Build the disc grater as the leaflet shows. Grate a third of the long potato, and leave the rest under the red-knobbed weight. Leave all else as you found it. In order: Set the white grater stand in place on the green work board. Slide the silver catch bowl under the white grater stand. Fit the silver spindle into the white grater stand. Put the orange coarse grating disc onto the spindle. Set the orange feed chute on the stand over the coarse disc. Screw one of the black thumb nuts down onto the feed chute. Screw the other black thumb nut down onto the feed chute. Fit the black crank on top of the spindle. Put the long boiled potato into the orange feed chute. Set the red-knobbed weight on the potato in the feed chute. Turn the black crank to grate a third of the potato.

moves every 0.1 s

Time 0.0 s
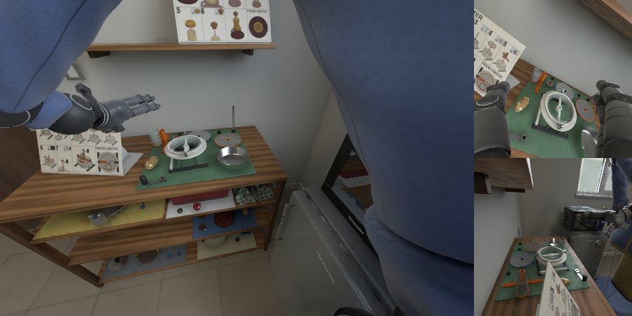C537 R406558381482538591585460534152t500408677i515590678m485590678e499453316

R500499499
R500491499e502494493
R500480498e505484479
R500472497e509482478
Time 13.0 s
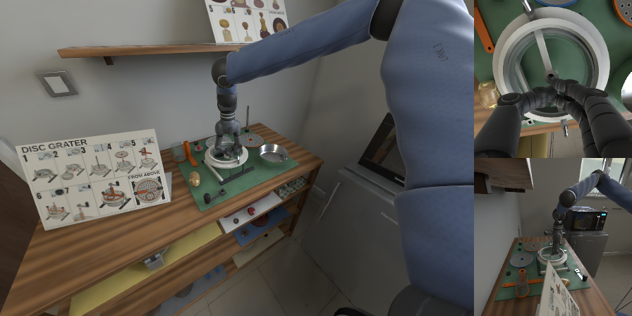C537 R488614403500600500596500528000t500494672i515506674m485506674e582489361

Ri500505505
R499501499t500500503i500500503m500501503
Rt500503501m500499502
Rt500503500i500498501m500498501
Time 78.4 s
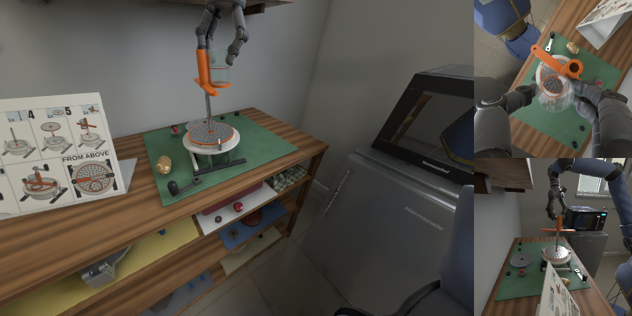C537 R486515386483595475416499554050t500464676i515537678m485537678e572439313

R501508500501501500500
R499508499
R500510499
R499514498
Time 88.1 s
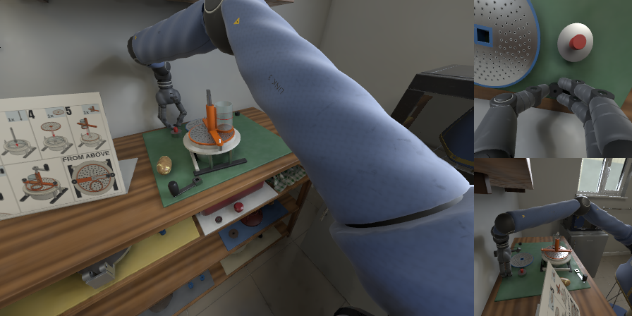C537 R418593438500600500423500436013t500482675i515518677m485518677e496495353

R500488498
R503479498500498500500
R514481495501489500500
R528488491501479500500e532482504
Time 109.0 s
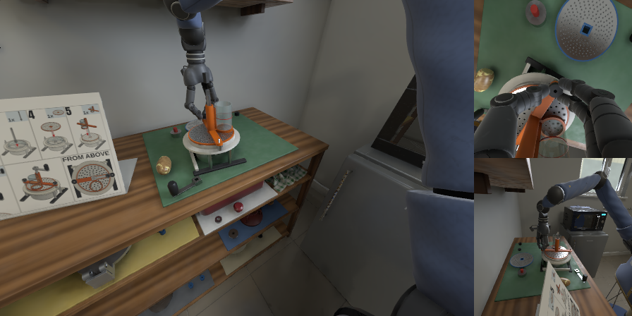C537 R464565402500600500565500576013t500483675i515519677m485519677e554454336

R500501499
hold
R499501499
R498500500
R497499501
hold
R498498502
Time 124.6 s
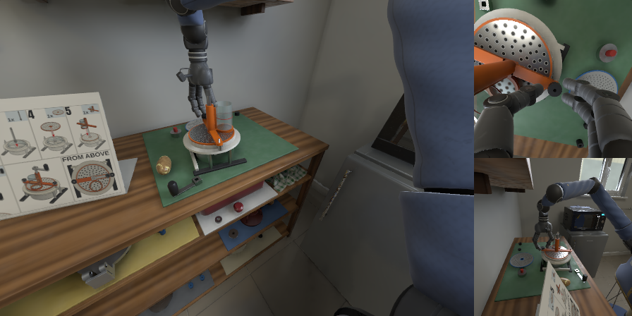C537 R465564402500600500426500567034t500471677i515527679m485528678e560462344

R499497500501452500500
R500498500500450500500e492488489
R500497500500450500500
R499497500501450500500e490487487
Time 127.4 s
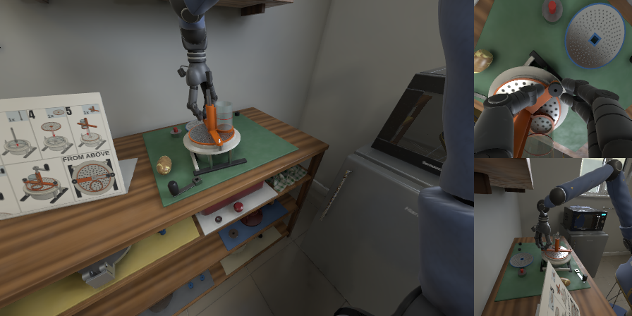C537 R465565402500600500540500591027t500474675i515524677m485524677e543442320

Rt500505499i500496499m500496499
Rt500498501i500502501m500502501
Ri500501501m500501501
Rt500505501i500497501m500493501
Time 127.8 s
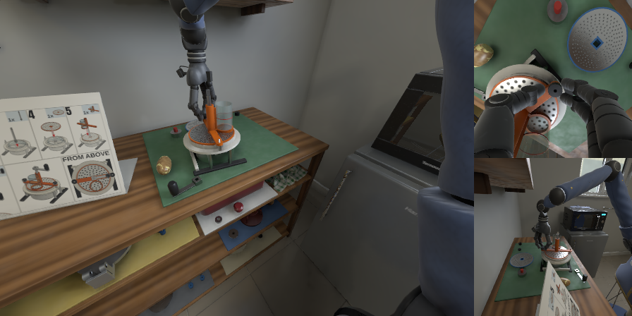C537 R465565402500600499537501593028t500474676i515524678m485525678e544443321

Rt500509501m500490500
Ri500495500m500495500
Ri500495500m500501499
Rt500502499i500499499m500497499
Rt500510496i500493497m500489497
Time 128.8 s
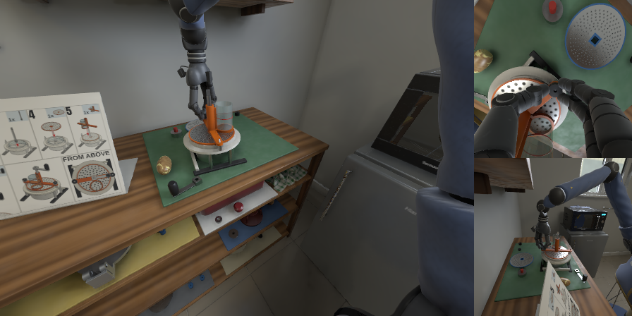C537 R465565403500600500548500587014t500482676i515518677m485519678e546444323

R499499500500537500500t500516493i500489496m500485494
R499499500500546500500
R499499500500550500500t500518492i500488496m500483494
R499499500499550500500t500520491i500486495m500482493
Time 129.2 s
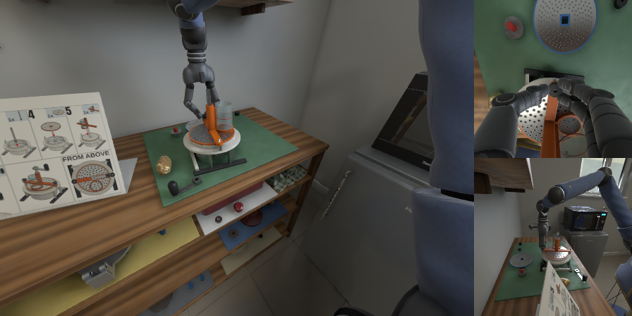C537 R464565403500600500594500535013t500482676i515518677m485519678e551449330

R500498499499550500500t500521490m500481493
R500498499499550500500
R500499499500551499500m500482493
R500498499500551499500e505514516
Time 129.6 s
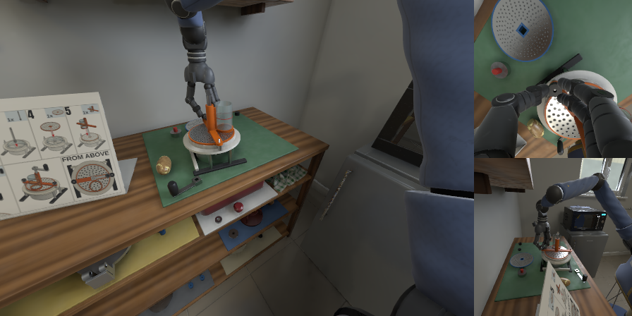C537 R464565403500600500595500468013t500482676i515517677m485518678e556456338

R500498499499550500500
R501499498499550500500
R501499498500550500500e505515513
R500498498500550500500
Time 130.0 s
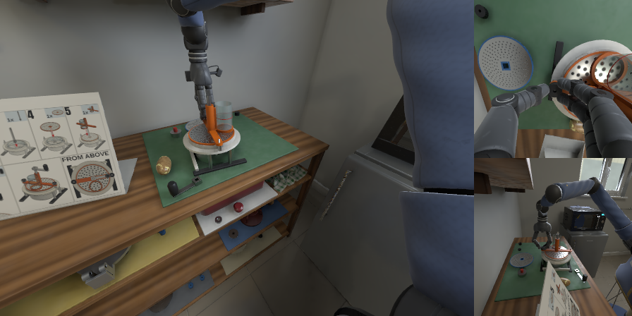C537 R465565404499600500537501407013t500482676i515517677m485518678e560462344

R500498498499549500500
R500499498499548500500t500520491i500489496m500483494e502514513
R500499498499547499500
R500498497500548499500
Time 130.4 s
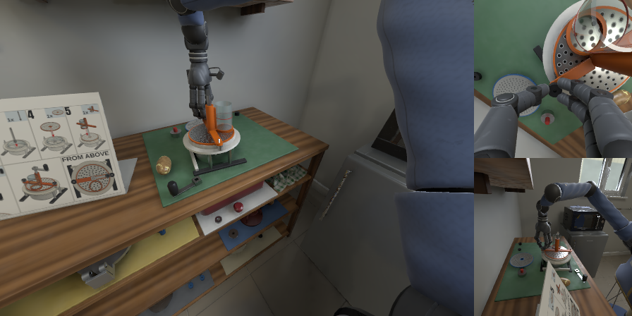C537 R465565404500600500464500407013t500482676i515517677m485518678e562468349

R500499497500548500500e503512510
R500499497500547500500
R500499497499546500500
R499499498499544500500e500506505
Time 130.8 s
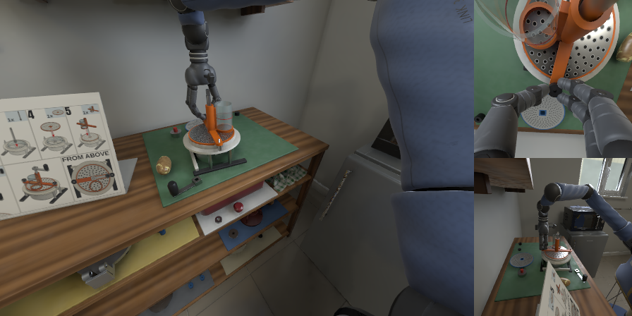C537 R466565403500600500411500454013t500482676i515517677m485519678e564473353

R499499498500542500500e498500500
R499498497500541500500e497495496
R499498498499542500500e498498499
R499499498500542500500
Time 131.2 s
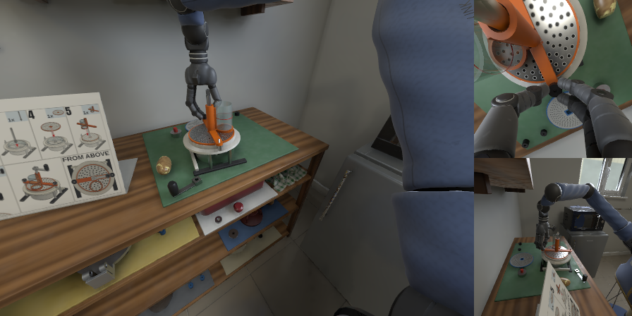C537 R466565403500600500401500517013t500482676i515517677m485519678e564472352

R499499498500541500500e498500500
R499499498499543500500e496497497
R498498498500546500500
R499499499500544500500e499504503
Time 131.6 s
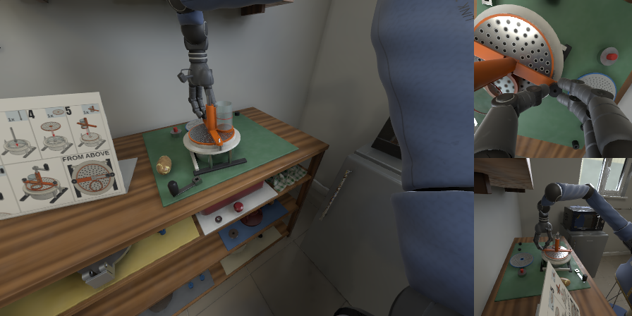C537 R465565402500600500434500575013t500482676i515517677m485518678e564473353

R499499499500536500500e494489492
R499498499500524500500t500510496i500494498m500491497e493484488
R499498499500511500500t500501500i500499500m500499500
Rt500499500i500501500m500501500
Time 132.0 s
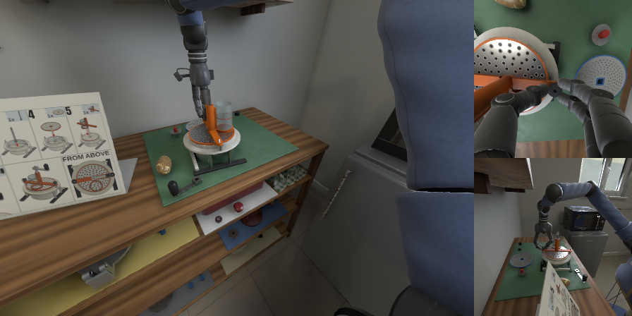C537 R465565402500600500459500591014t500481676i515518678m485519679e562468349

Rt500498500i500502500m500502500
R500499499t500497499i500504499m500503499
Rt500497500m500504500
Rt500497500i500503500m500504500
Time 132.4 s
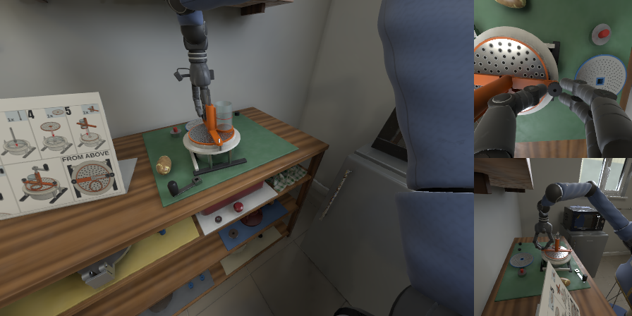C537 R465565402500600500459500591022t500478676i515522677m485523678e562468349

Ri500502500m500502500
R499499499500495500500t500494500i500505501m500505500e495493495
R499498499500483500500e492483486
R499496498500471500500t500495500
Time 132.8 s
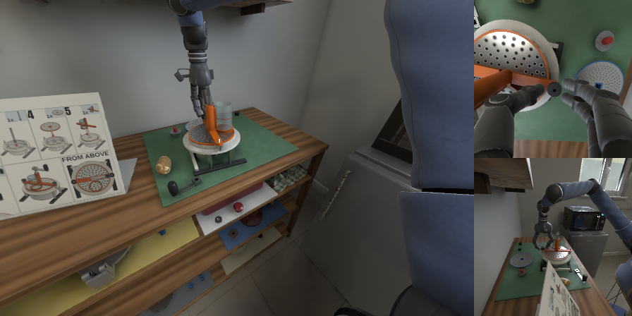C537 R465565402500600500443500582032t500472676i515526678m485527679e560464346

R500497498501461500500i500502500e494488489
R501498500501456500500
R500497500500457500500i500501500e497495495
R499497500500458500500
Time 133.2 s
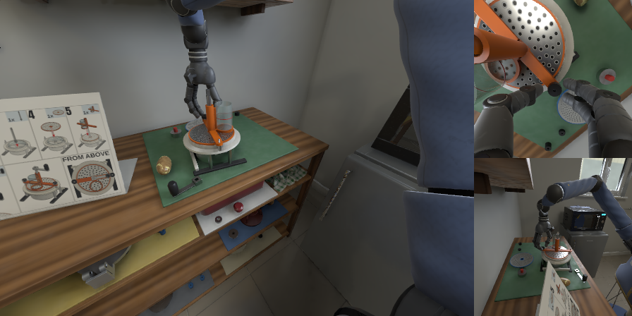C537 R466564403500600500405500531034t500471677i515528678m485528679e559459341

R500498501501456500500
R499498500501452500500e492488488
R499498499501450500500
R498498500501450500500e489488486
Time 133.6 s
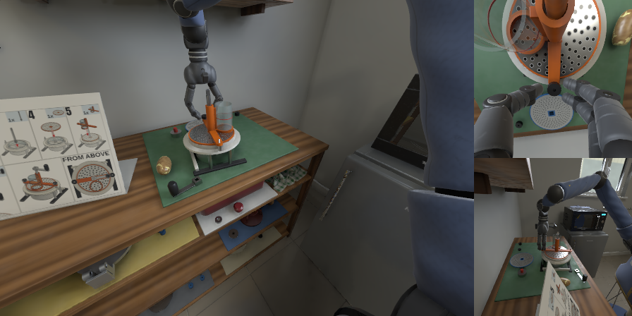C537 R466564403500600500406500467035t500471677i515528678m485528679e556454336

R499498500500450500500
R498498500501450500500e487488486
R498499500501450500500
R498499499501450500500
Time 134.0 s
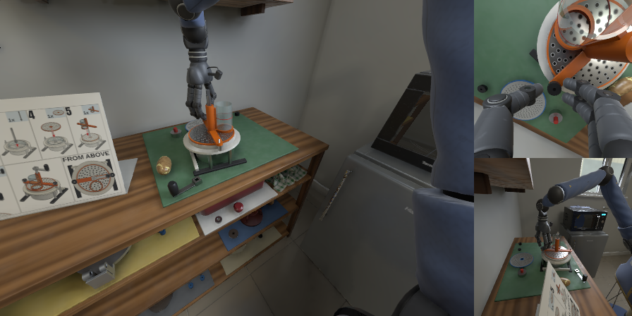C537 R465564404500600500455500411035t500471677i515528678m485528679e550448329

R498499499500450500500e486490485
R498498499500450500500
R497498498501452500500
R498499498501453500500
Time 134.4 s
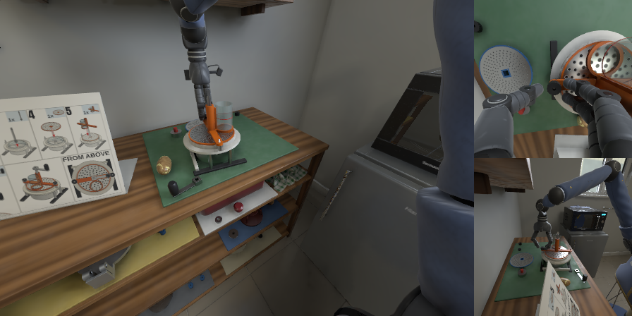C537 R465564404500600500538500408035t500471677i515528678m485528679e543443321

R498498499501454501500e491496492
R498498499500455501500e497500499
R499499498500455500500e499502503
R499499498501455500500e499501503
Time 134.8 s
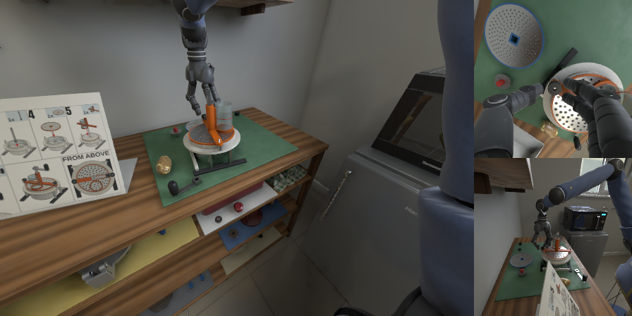C537 R464564404500600499589500455035t500471677i515528678m485528679e541442318

R499499497501454500500e499501502
R499499497501454500500e499502503
R499500497500455500500e499503503
R500500498500455500500e499502503
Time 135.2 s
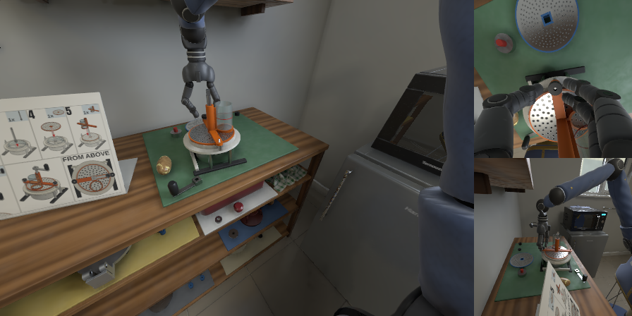C537 R464564403500600499597500523035t500471677i515528678m485528679e541441318

R500500498501454500500e499502503
R500500498501454500500e499502503
R500500497500455500500t500501500i500499500m500498499e499502503
R500500498500460500500t500502499m500497499e502504507
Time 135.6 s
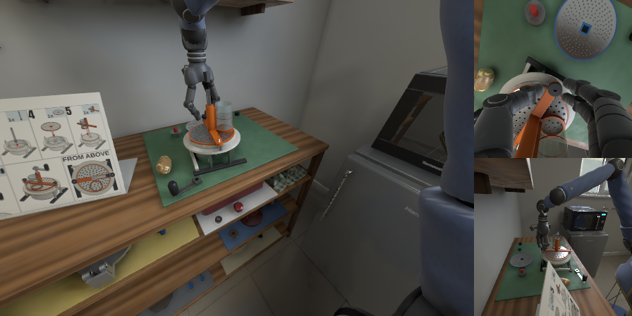C537 R465565402500600499560501580034t500471676i515527678m485528678e541441318

R500500498501467500500t500507498i500494499m500493498e508508513
R500500499501478500500t500503499i500498499m500498499e508508513
R499499499t500507499i500494499m500495499
Rt500498501i500501500m500502501
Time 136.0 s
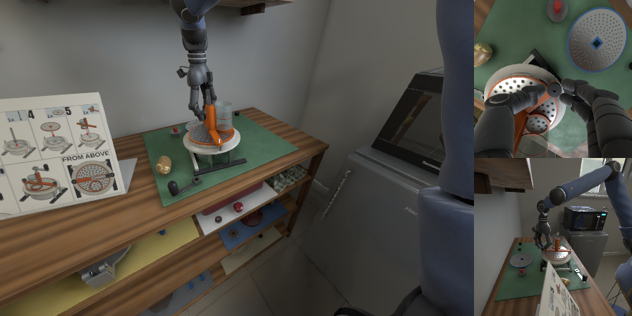C537 R465565402500600500537500593023t500477675i515523677m485523677e544443321

R498498498500500499500i500501501
Rt500502501i500497501m500494501
Rt500509501i500491501m500491501
Rt500503499i500498499m500498499
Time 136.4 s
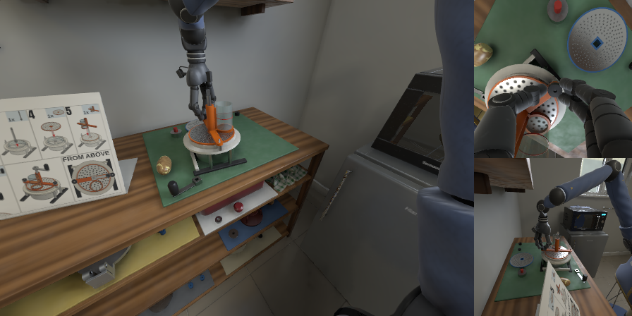C537 R465565403500600500537500593017t500480677i515520678m485520679e543443321

Rt500508497i500494497m500494497
Rt500514493i500490495m500489494
Rt500515493i500488495m500488495
Rt500516494i500487496m500486496
Rt500515494m500486496
hold
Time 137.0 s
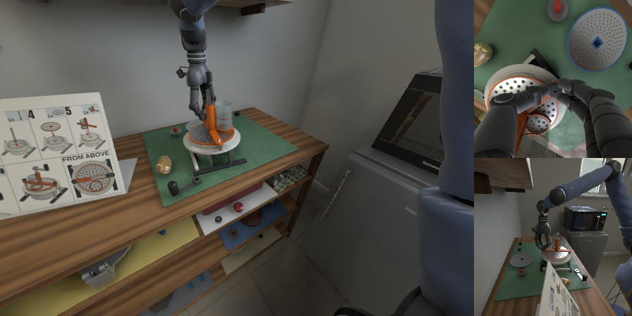C537 R465565402500600500537500593013t500482675i515518677m485519678e544443321

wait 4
R499498498
hold
hold
R499498498500512500500t500517492i500485494m500484493e513512519
R498498499500526500500e525524536
R499498500499539501500e524527536
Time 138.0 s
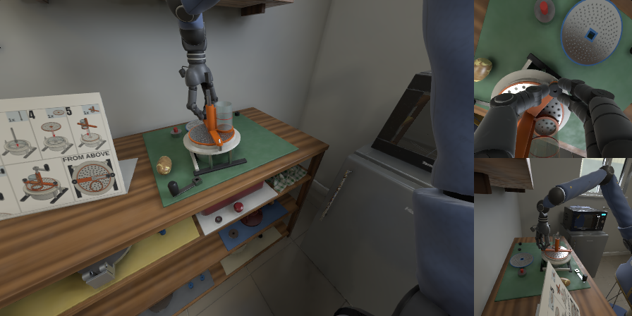C537 R464565402500600500560500580013t500482675i515518677m485519677e549448328

R499498500499548500500m500484494
R499498499499551500500
R499497499500552500500
R500498500500551499500
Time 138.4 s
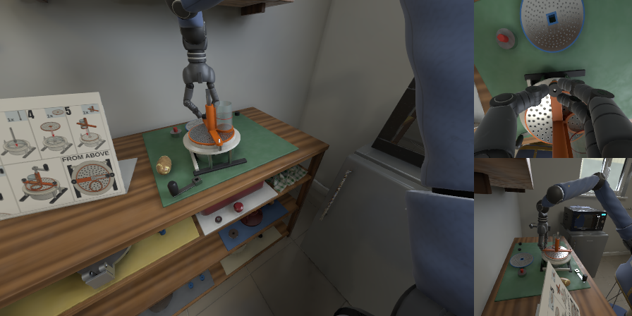C537 R464565403499600500599501514013t500482675i515517677m485518677e556456337

R500498500499550499500
R500497499499550500500
R500498499500549500500
R500498499500549500500e504514513
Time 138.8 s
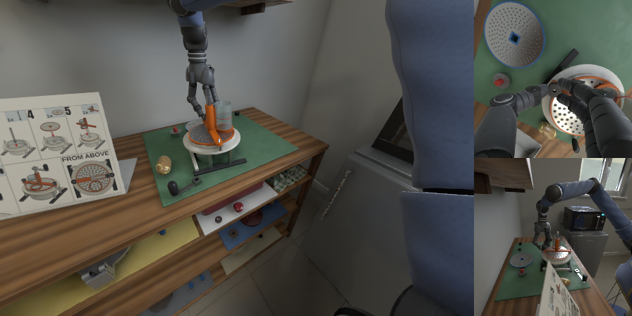C537 R464565403499600500586501450013t500481675i515517677m485518677e559463344

R500498499499549500500
R501498499499549500500
R501498499499549499500e502513511
R501498498500544499500e498502502
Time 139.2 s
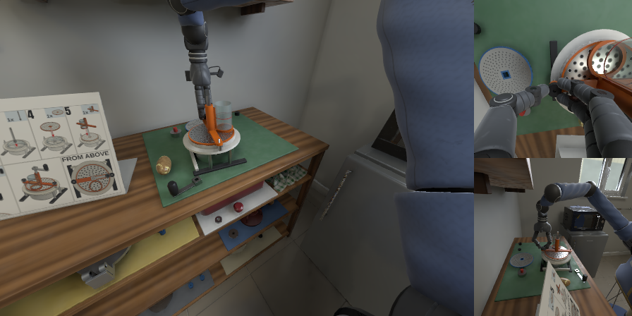C537 R465565404499600500520500402013t500481675i515517677m485518677e562468349

R500498498500535500500e494489491
R500497498500530500500e493487489
R500497498500528500500e496494495
R500498498499528500500e498499500
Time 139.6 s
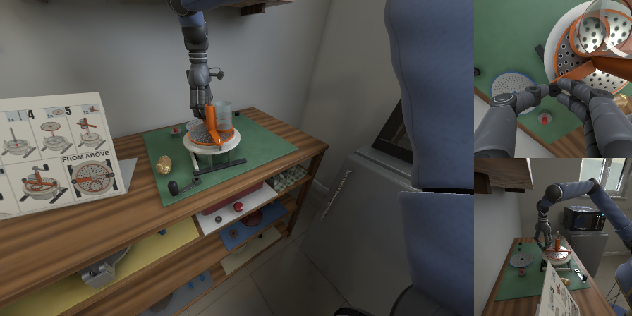C537 R465565404500600501478500402013t500481675i515517677m485518677e561464346

R500498498499528500500e497496497
R500497498500528500500
R500497498500528500500t500516493i500489496m500488495e501505504
R500498499500528500500t500513495i500491497m500490496e498500499
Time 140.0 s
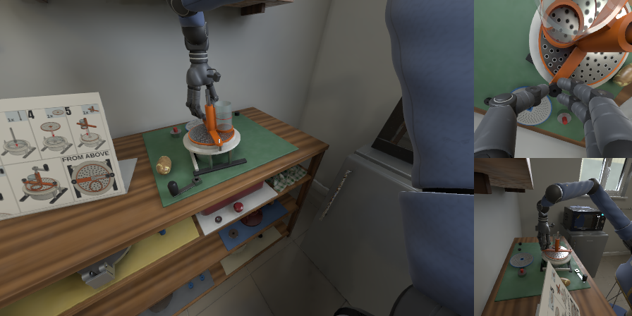C537 R466565403500600500435500424013t500482675i515517677m485518677e561464345

R500497498500529500500t500512495i500492497e497497497
R500497498500529500500t500513495i500491497m500489496
R500498498500528500500t500512495i500492497m500490496
R500498498500528500500t500513495i500491497m500489496e498500501
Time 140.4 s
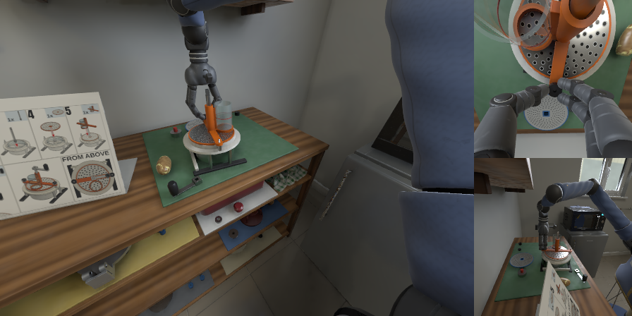C537 R466565403500600500409500459014t500482675i515517677m485519678e561464346

R499498498500528500500e496495496
R499497498500529500500t500515494i500489496m500486495
R499498498499529500500t500517493i500488495m500484494e500505504
R499498498500523500500t500518492i500487495e498498499
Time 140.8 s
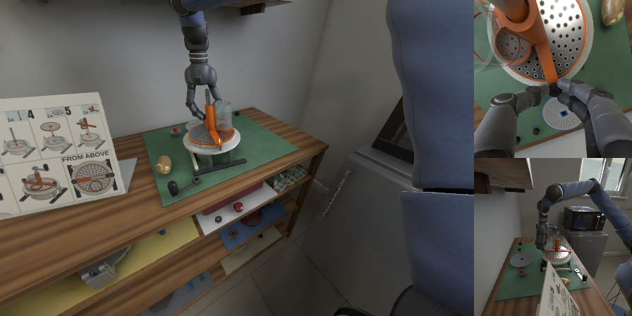C537 R466565403500600500400500501013t500482675i515517677m485519678e561463345

R499498498500516500500m500483493e497495496
R499499499500496500500e500504503
hold
hold
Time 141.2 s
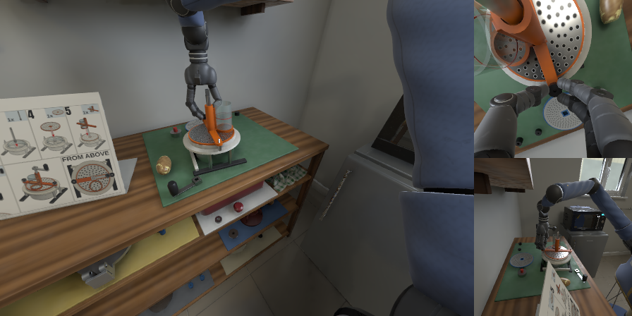C537 R466565403500600500400500500013t500482675i515517677m485519677e560463345

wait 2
Rt500513495i500491496m500489496
Rt500504499i500497499m500497499
Rt500499500i500501500m500501500
Rt500498500i500502500m500502500
Rt500497500i500503500m500503500
Rt500496500i500504500m500503500
Rm500503500
Rt500499500m500501500
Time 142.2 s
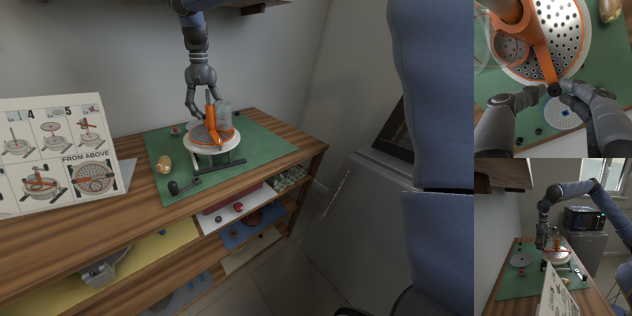C537 R466565403500600500400500500024t500476676i515522677m485524678e561463345

Rt500498500i500503500m500501500
Ri500503500m500501500
R499496498t500497501
R499487498
R502480501500499500500t500493501i500506501m500506501
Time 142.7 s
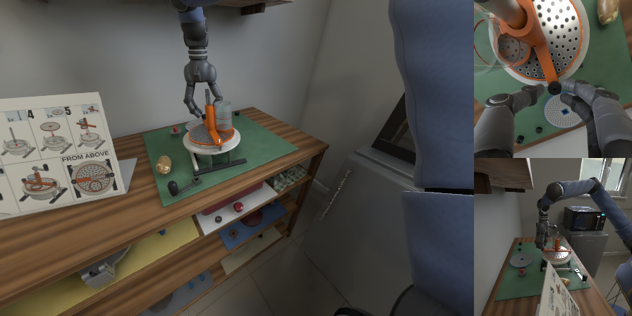C537 R466561403500600500400500500028t500474676i515525678m485525678e560462344

R512483510500494500500t500492500i500508500m500508500
R522492519500486500500
R528504525500474500500i500504500m500504500e506498497
R530513527501465499500t500499500
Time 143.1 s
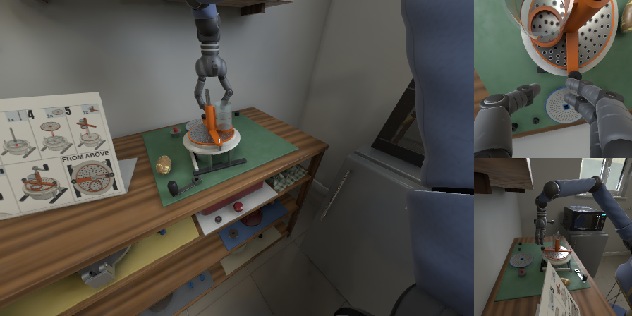C537 R476560412500600499404500470043t500466676i515532678m485532678e563460341

R526520525501460499500
R521524523501458500500
R517526522501457500500e498504505
R513526522501457500500e491503504
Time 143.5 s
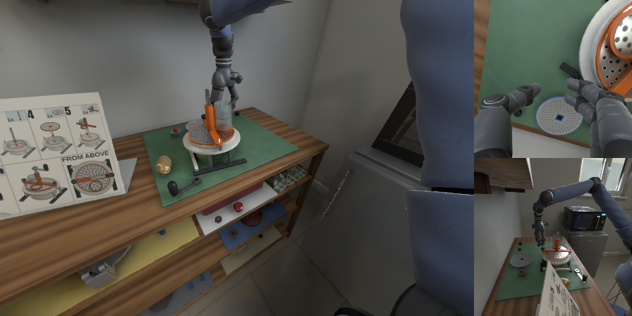C537 R485572423500600499442499419043t500466676i515532678m485532678e563461342

R508524523502458500500
R505522525502458500500
R501517527501457500500
R498514528501458500500
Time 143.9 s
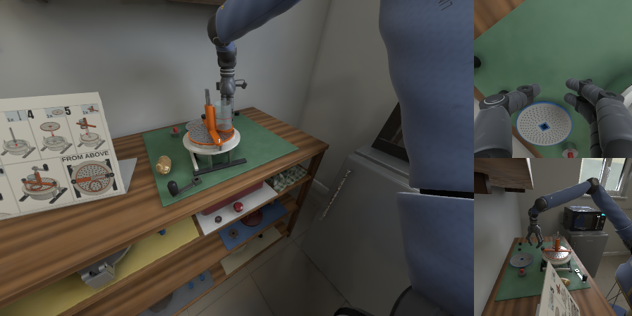C537 R488581433500600499496499400043t500466676i515532678m485532678e555463345

R495509530502460500500e477516515
R492505531502461500500e480523520
R490503532501462500500e478527522
R487501533501464500500e473529521
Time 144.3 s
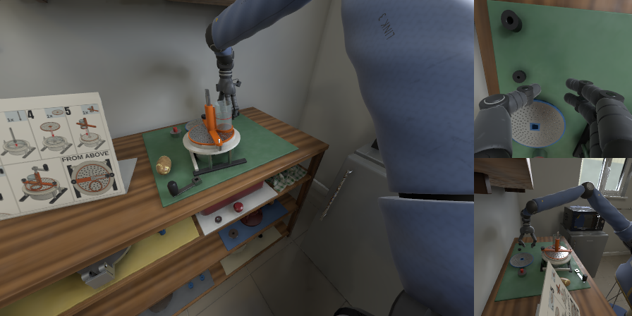C537 R484584450500600499559500420043t500466676i515532678m485532678e545471351

R485499533501467500500e470531520
R484498532501469500500e466535521
R486498528501475500500e467535518
R489499521501484500500e472531514
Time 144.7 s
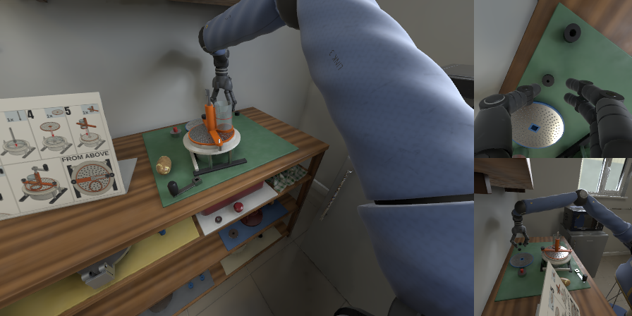C537 R478584463499600499587500451043t500466676i515532678m485532678e532484359

R493499511501491499500e480523509
R497498503e489513505
hold
R500498499501500500500
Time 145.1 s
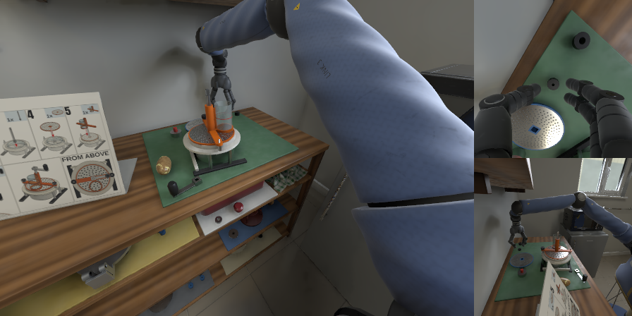C537 R477584466500600500590500456043t500466676i515532678m485532678e527489361

hold
hold
R498504499
R497510499e497515508
